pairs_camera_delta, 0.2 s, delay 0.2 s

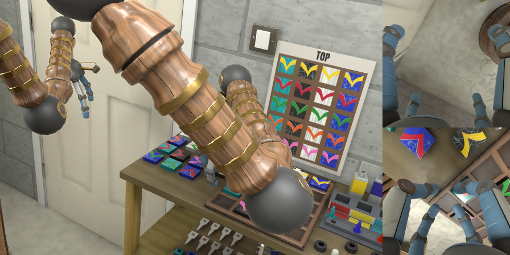R 81 135 1094, -10 89 44, 85 30 -43, 48, tips 0 -34 179, 34 0 179, 0 34 179, -34 0 179. L -464 -86 1447, -10 89 44, 78 34 -52, 195, tips 0 110 179, 110 0 179, 0 -110 179, -110 0 179. Base. Camera 1461, 10 -89 -44

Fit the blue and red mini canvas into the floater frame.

R: position x=-67 y=-26 z=+70 rotation rx=+0.4 ry=-0.3 rz=-0.5 grip=+1 thumb thumb_x=+0 thumb_y=+1 thumb_z=-1 index index_x=+0 index_y=+0 index_z=+0 middle middle_x=+0 middle_y=+1 middle_z=+0 ring ring_x=-1 ring_y=+0 ring_z=+0 | L: position x=-1 y=+0 z=+0 rotation rx=+0.0 ry=+0.0 rz=-0.1 | base forward=+0 left=+0 turn_left=+0.0
